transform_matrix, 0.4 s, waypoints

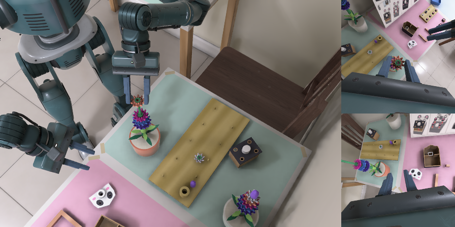R 549 -142 226, 34 51 -79, 63 -75 -21, 30. L 506 46 289, 44 -34 -83, -61 -79 0, 36. Camera 942 -131 1041, -41 26 -88, 56 83 -2
right matrix: 0.700 0.626 0.343 0.549 0.425 -0.751 0.505 -0.142 0.574 -0.208 -0.792 0.226; gripper: 0.030
left matrix: 0.661 -0.610 0.437 0.506 -0.509 -0.792 -0.336 0.046 0.551 -0.001 -0.834 0.289; gripper: 0.036

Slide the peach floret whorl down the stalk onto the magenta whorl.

right matrix: 0.700 0.626 0.343 0.549 0.425 -0.751 0.505 -0.142 0.574 -0.208 -0.792 0.225
left matrix: 0.660 -0.610 0.437 0.507 -0.509 -0.792 -0.336 0.045 0.552 -0.001 -0.834 0.269; gripper: 0.034
